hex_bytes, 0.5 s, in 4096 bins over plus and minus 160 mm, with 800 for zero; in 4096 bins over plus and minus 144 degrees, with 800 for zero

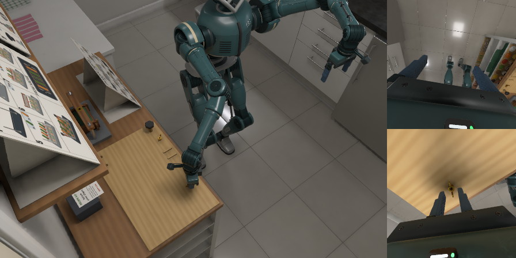R -3 1352 688, 0 100 0, -18 0 98, 30. L 599 1011 1022, 0 100 0, -86 0 -51, 110. Base. Camera 1403, 1 81 59, 100 -1 0

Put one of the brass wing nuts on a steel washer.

7F17FE939800800800B93800800800800800800000800800800
